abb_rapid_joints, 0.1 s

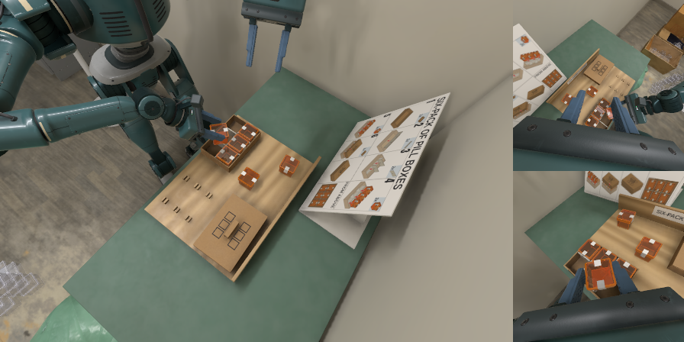R joints 92 43 -103 120 -119 35 32, 456 -15 123, 38 63 -67, 85 -52 0, 49. L joints 89 24 -46 87 -98 94 5, 539 54 376, 37 -52 -77, -81 -58 0, 48. Torso joints 385. Camera 807 -271 739, -26 35 -90, 70 71 8
T_ROB_R: MoveAbsJ [91.7,43.3,-103.3,119.7,-118.6,34.9,32.1], vmax, fine, tool0;
T_ROB_R: g_MoveTo 48.8;
T_ROB_L: MoveAbsJ [89.2,24.4,-46.1,87.2,-97.8,93.7,4.7], vmax, fine, tool0;
T_ROB_L: g_MoveTo 47.9;
Set_torso [385.2];

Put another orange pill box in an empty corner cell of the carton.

T_ROB_R: MoveAbsJ [86.9,38.9,-98.4,122.9,-133.8,47.0,52.3], vmax, fine, tool0;
T_ROB_R: g_MoveTo 38.8;
T_ROB_L: MoveAbsJ [89.1,24.5,-46.1,87.2,-97.8,93.7,4.7], vmax, fine, tool0;
